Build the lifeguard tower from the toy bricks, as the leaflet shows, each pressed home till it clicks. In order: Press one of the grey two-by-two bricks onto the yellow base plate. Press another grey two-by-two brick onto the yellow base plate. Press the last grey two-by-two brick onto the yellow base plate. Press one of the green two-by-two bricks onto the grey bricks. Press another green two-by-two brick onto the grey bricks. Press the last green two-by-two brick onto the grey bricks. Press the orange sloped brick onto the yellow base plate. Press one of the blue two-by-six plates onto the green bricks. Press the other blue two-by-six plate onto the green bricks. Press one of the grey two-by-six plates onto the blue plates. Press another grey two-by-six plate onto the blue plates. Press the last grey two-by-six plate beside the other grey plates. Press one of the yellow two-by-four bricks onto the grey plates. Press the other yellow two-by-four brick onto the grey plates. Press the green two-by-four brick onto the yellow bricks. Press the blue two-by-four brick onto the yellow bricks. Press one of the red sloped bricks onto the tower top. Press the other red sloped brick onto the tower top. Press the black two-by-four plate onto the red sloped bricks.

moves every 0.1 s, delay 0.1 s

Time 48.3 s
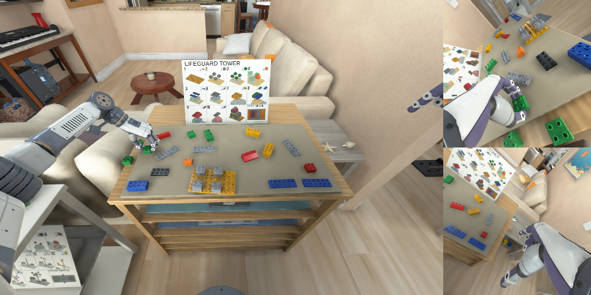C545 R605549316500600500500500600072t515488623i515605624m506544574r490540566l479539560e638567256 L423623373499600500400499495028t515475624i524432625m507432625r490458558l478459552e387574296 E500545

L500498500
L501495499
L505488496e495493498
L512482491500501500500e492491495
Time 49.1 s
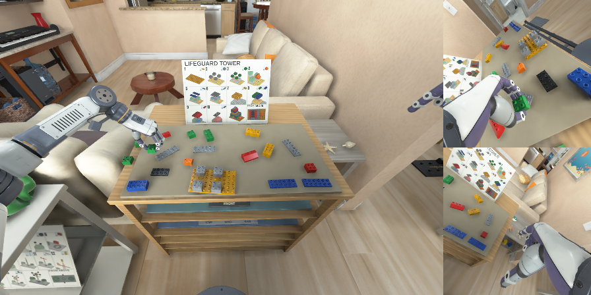C545 R605549316500600500500500600072t515488623i515605624m506544574r490540566l479539560e638567256 L434613364499600501400499498028t515475624i524432625m507432625r490458557l478458552e382570292 E500545

L552495459499504499500
L551498460500504499500
L552500460500504499500
L551500460500504499500
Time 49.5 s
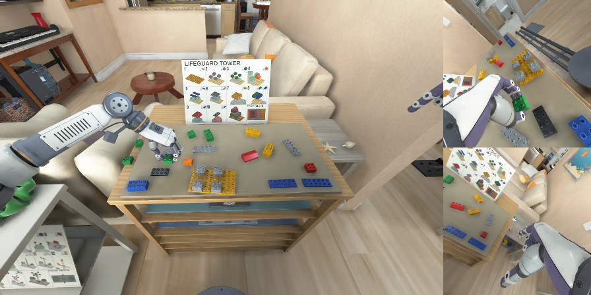C545 R605549316500600500500500600072t515488623i515605624m506544574r490540566l479539560e638567256 L455611347500600501400500503028t515475624i524432625m507432625r490458557l478458552e380570289 E500545

L550501461500504500500t499493498i500502500r500499500
L546501464500503500500e510501511
L536503471499502499500
L524505480499502499500
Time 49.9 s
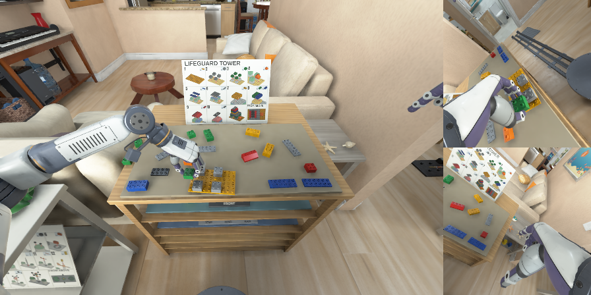C545 R605549316500600500500500600072t515488623i515605624m506544574r490540566l479539560e638566256 L475611332500600501400499508028t514475624i524431625m507432625r490457557l478458552e383572292 E500545

L513507490
L505507497
L501505500
L500503500
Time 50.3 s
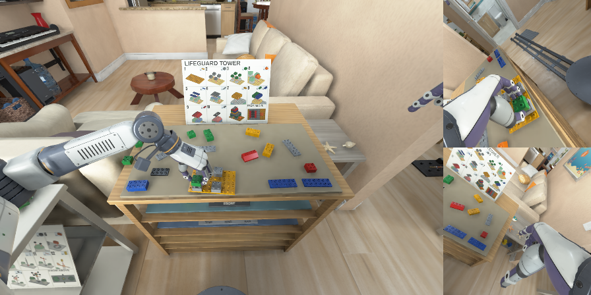C545 R605549316500600500500500600072t515488623i515605624m506544574r490540566l479539560e638566256 L480614328500600500400500510028t514475624i524432625m507432625r490457557l478458552e385573294 E500545

hold
hold
hold
L499501500500498499500
L498502500500497498500
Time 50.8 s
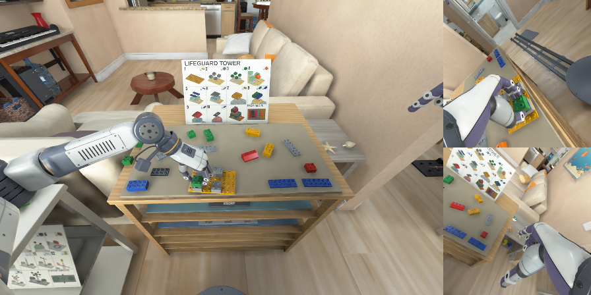C545 R605549316500600500500500600072t515488623i515605624m506544574r490540566l479539560e638566256 L480614328500600500400500510028t514475624i524432625m507432625r490457557l478458552e385574294 E500545

L498502500
L499502501
L500503500
L500503500t501494499i499503499
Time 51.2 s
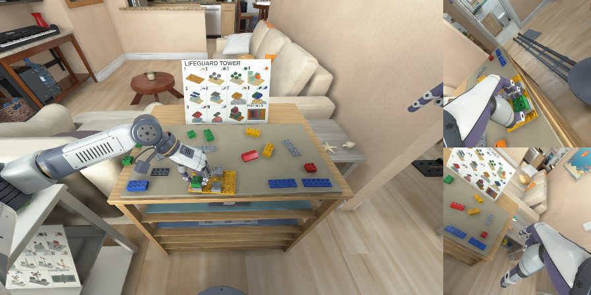C545 R605549316500600500500500600072t515488623i515605624m506544574r490540566l479539560e638566256 L480615328502600500400502507028t514475624i524432625m507432625r490457557l478458552e384574293 E500545

L500502500
hold
hold
L500504500t501490498i500504499m500506498
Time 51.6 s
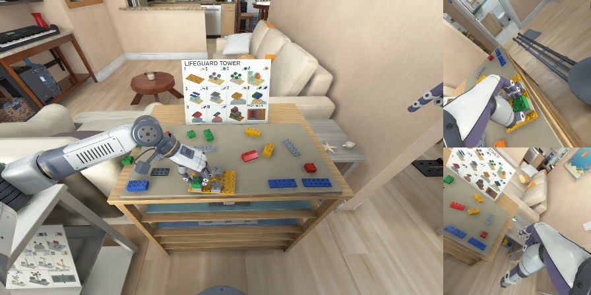C545 R605549316500600500500500600072t515488623i515605624m506544574r490540566l479539560e638566256 L480616328502600500400502507028t514475624i523432625m507432625r490457557l478458552e384575293 E500545

L500507500t502480495i499509498m499510497r500501501l501501501
L500510500t504470489i498514496m499515494l501500500
L499512500t504468488i498515496m499515494r499500499
L499511500m499515494l500499499
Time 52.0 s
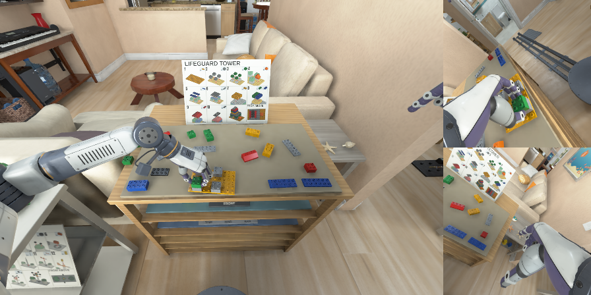C545 R605549316500600500500500600072t515488623i515605624m506544574r490540566l479539560e638566256 L480617328502600500400502507026t514474624i523433625m506433624r490458558l479459553e384575293 E500545

hold
L500506500m499515495r500499499l500500499
L500503500
L500501501
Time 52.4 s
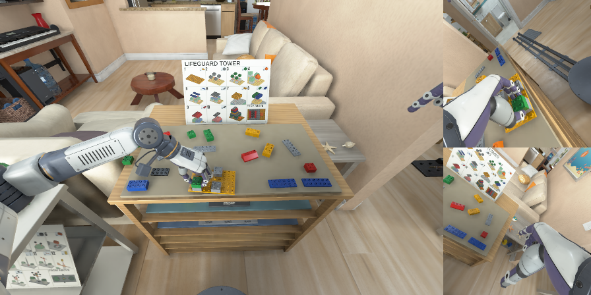C545 R605549316500600500500500600072t515488623i515605624m506544574r490540566l479539560e638567256 L480617328502600501400502507025t514473624i523433625m506433624r490457557l478458551e384576292 E500545

L500500501
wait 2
L500500500t502484495i499508498m500508497
L500499500t500499500i500500501m500501500
L500498500t500502500i500498500m500498500
Lt500504500i500496500m500496500
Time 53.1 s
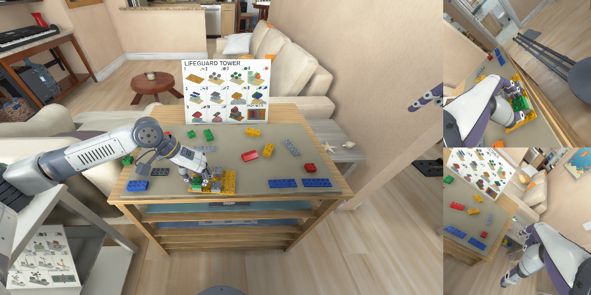C545 R605549316500600500500500600072t515488623i515605624m506544574r490540566l479539560e638566256 L480617328502600500400502507027t514474624i523432625m506432625r490457556l478458551e384575292 E500545

L500495500t500508500i500492500m500492500r500501502l500501501
L500491500t501508500i500492500m500493500r500502504l500501504
L500485500t501505500i500497500m500496500l500501503
L498483501500499500500t501501500r500503504l501501505
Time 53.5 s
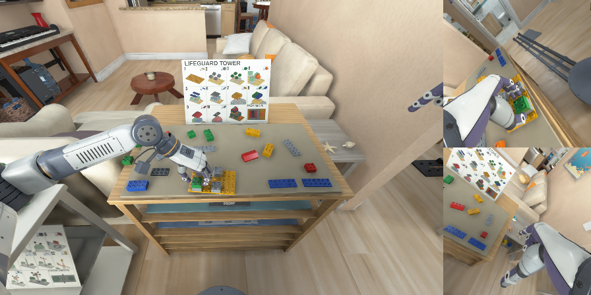C545 R605549316500600500500500600072t515488623i515605624m506544574r490540566l479539560e638566256 L480615328502600500400502507041t514481624i523425626m506425625r490458558l478459552e384575293 E500545

L493486503500495500500m500501500r500501505l500500503
L485493506500490500500l500500503
L473498512500483500500r500499503l500500502
L461500517500476500500r500500502
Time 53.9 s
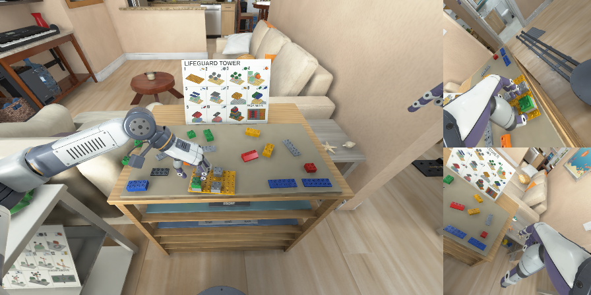C545 R605549316500600500500500600072t515488623i515605624m506544574r490540566l479539560e638566256 L477609329502600500400502500043t515482624i523425625m506424625r490460564l478460557e382572291 E500545

L452501520500470501500e473486467
L450500521500468501500r500500501l501500501
L449500522500467500500
L449500522500467500500l501501501
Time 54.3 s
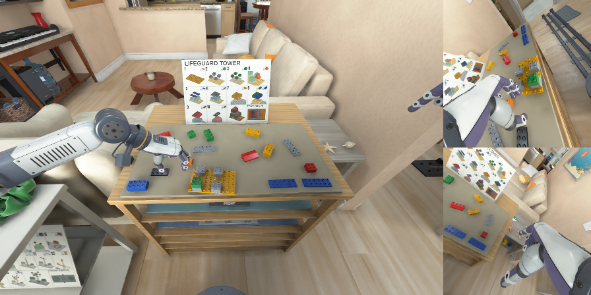C545 R605549316500600500500500600072t515488623i515605624m506544574r490540566l479539560e638566256 L459609337501600501408501461042t515482624i523425625m506425625r490460566l478460559e372568278 E500545

L448500523500467500500
L448500523500467501500
L448500523500467501500
L448500522500467501500
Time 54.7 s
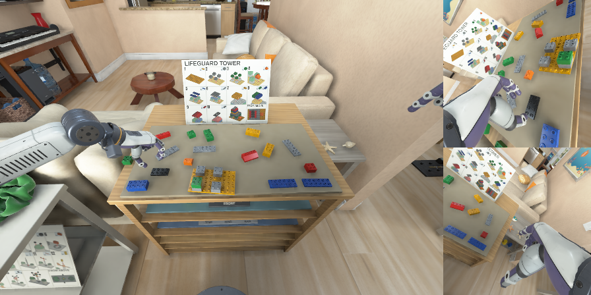C545 R605549316500600500500500600072t515488623i515605624m506544574r490540566l479539560e638567256 L437609346501600501435501424042t515482624i523425625m506425625r490460566l479461559e366564267 E500545

L449502522500467500500
L451505522500468500500
L455510520500472501500
L464513516500477501500
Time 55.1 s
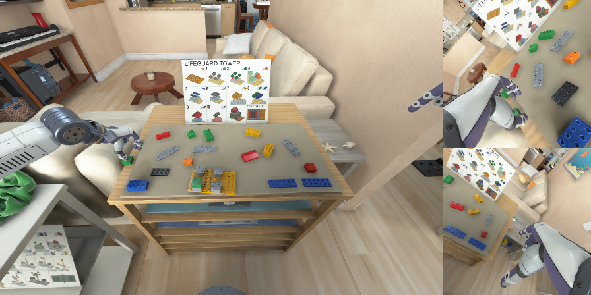C545 R605549316500600500500500600072t515488623i515605624m506544574r490540566l479539560e638566256 L416610355501600501477501403042t515482624i523425625m506425625r490460566l479461559e364563262 E500545

L476512511500484501500
L488508506500492500500
L496504502500497500500
hold
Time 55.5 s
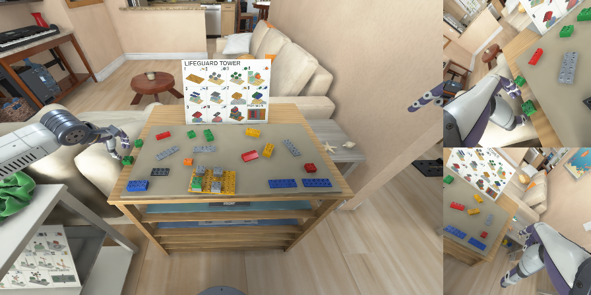C545 R605549316500600500500500600072t515488623i515605624m506544574r490540566l479539560e638566256 L405614360500600501501501400042t515482624i523425625m506425625r490460566l479461559e364564263 E500545

hold
L501507499e500497501
Re499502503 L501513499499501501500
L501518500
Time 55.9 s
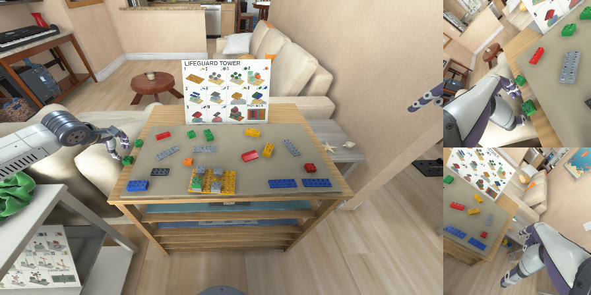C545 R605549316500600500500500600072t515488623i515605624m506544574r490540566l479539560e638566256 L405616360500600500502500400042t515482624i523425625m506425625r490460566l479461559e364564263 E500545

L501520500t500495500i500505500m500504500
L500519499
L500514499i500505500m500505500
L500509500t500497500i500505500m500504500
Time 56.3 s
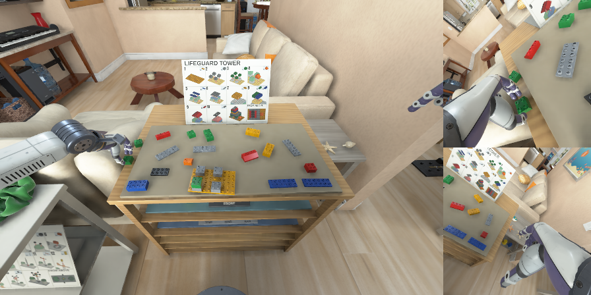C545 R605549316500600500500500600072t515488623i515605624m506544574r490540566l479539560e638567257 L405623360500600500501500400036t515479624i523428625m506428625r490460566l479461560e364566263 E500545

L500505501t500497500i500505500m500504500
Lt500497500i500505500m500504500
Lt500501500i500501500m500504500
Lt499500500i500501500m501500500
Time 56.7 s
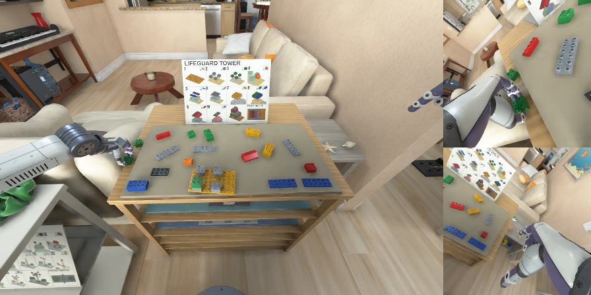C545 R605549316500600500500500600072t515488623i515605624m506544574r490540566l479539560e638567257 L405626360500600500501500400029t515477624i524433626m506432625r490460566l479461559e365566264 E500545

Lt500495499i500503499m500501499r500500499l500500499
Lt501491499i500504499m500501499r500500497l500500497
Lm500503499
Lr500500497
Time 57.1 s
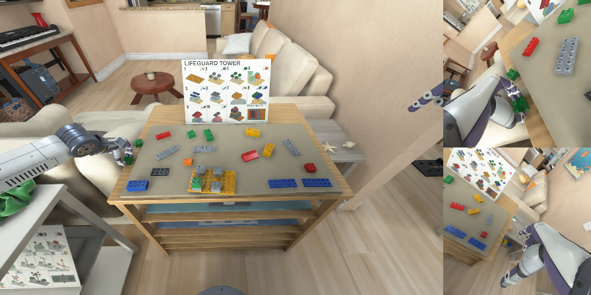C545 R605549316500600500500500600072t515488623i515605624m506544574r490540566l479539560e638567257 L405626360500600500501500400028t515476624i524434625m506433625r490460564l479461558e365566264 E500545

Lr500500497l501499498
Li499504499l501499498
L500499500r500500497l501499498
L500496500r500500497l500500498
L504490499
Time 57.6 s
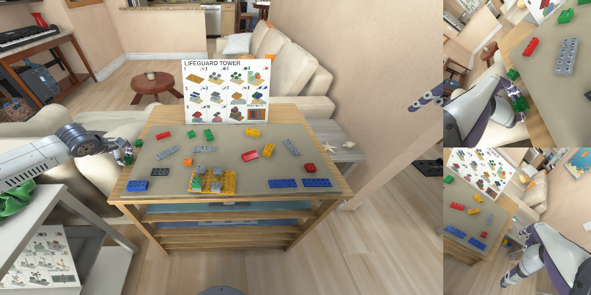C545 R605549316500600500500500600072t515488623i515605624m506544574r490540566l479539560e638567257 L405625360500600500501500400028t515476624i524434625m507433625r490460560l479460555e365566264 E500545

L511483498r500499498l500499498
L526477495
L543474492500501500500
L556476489r500499499
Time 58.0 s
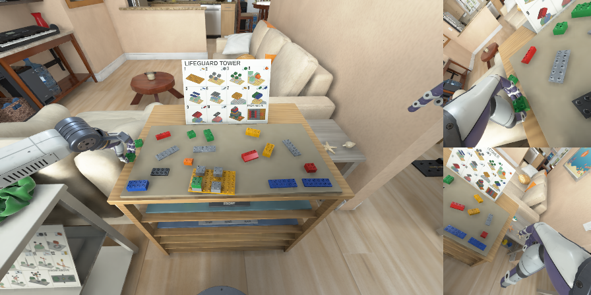C545 R605548316500600500500500600072t515488623i515605624m506544574r490540566l479539560e638567257 L412618359500600500501500400028t515476624i524434625m507433625r490459558l479459552e365565265 E500545

L563481487500501500500
L565488487500502500500e518505534
L565494487
L566499487
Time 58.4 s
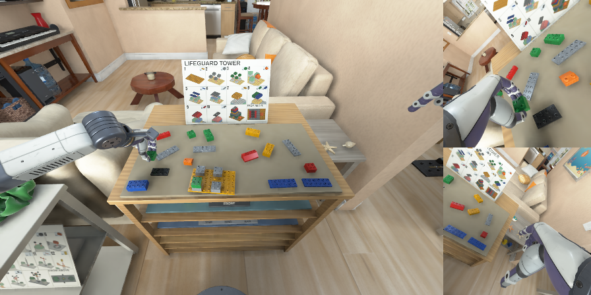C545 R605549316500600500500500600072t515488623i515605624m506544574r490540566l479539560e638567257 L438611353500600501499501400028t515476624i524434625m507433625r490459558l479459552e370567275 E500545

L567501486500501500500
L566501487500502500500
L564501487500502500500e542510540
L555502489e541507534
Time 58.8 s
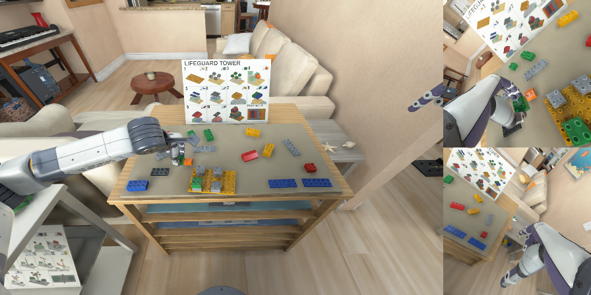C545 R605549316500600500500500600072t515488623i515605624m506544574r490540566l479539560e638567257 L465611348500600501497501400028t515476624i524434625m507433625r490459558l479459552e384573293 E500545

L543504491500501500500e534506525
L527506494
L511507498
L503507499
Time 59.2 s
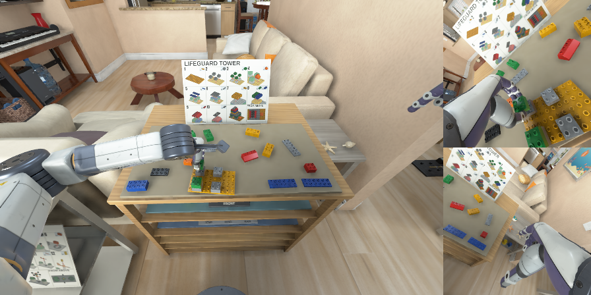C545 R605549316500600500500500600072t515488623i515605624m506544574r490540566l479539560e638567257 L480613345499600501496501400028t515476624i524434625m507433625r490459558l479459552e397576303 E500545

L500505500
hold
L500501500
hold
hold
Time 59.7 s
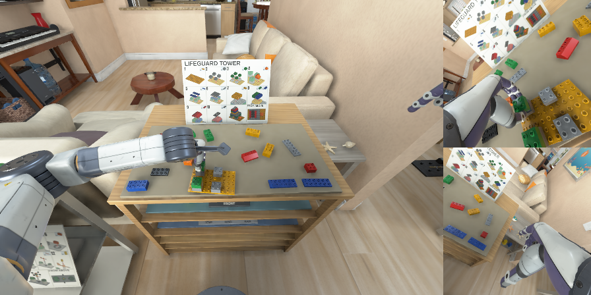C545 R605549316500600500500500600072t515488623i515605624m506544574r490540566l479539560e638567257 L481615345500600501496501400028t515476624i524434625m507433625r490459558l479459552e398577303 E500545

hold
L499500499500501500500
L499500498499502499500
L499501499
L500502500
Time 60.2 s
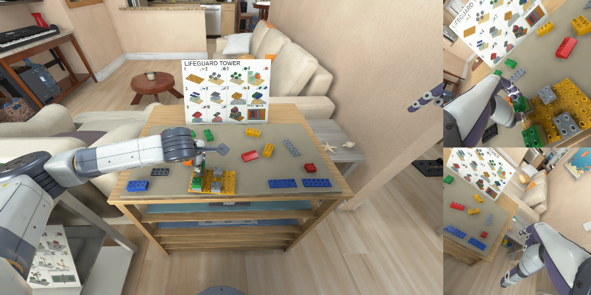C545 R605549316500600500500500600072t515488623i515605624m506544574r490540566l479539560e638567257 L481615344500600500494500400028t515476624i524434625m507433625r490459558l479459552e398577303 E500545

L500502500
L500502500
L500502500
hold
